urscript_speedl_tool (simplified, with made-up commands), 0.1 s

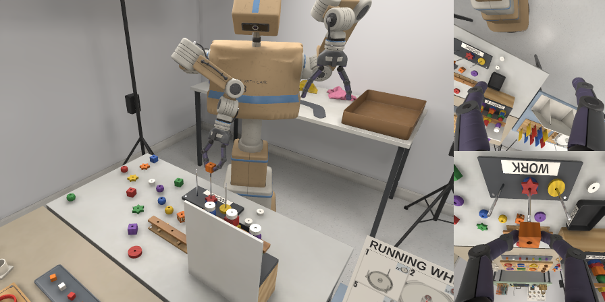R -52 637 1009, -26 90 -35, 80 -1 -60, 24, tips 0 -21 145, 0 20 146. L 338 346 1002, -1 100 -3, 99 0 -11, 126, tips 0 75 146, 0 -74 147. Base. Camera 1630, 1 49 87, 100 -1 0

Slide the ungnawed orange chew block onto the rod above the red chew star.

right: speedl(in_tool([0.031, -0.001, 0.069, 0.01, -0.02, -0.05]), a=5)
right: rq_move(236)
right: set_thumb([0.000, 0.000, 0.000])
right: set_index([0.000, 0.000, 0.000])
left: speedl(in_tool([0.000, 0.000, 0.000, 0.00, 0.00, 0.00]), a=5)
left: rq_move(0)
left: set_thumb([0.000, 0.000, 0.000])
left: set_index([0.000, 0.000, 0.000])
set_base([0.000, 0.000, 0.00])
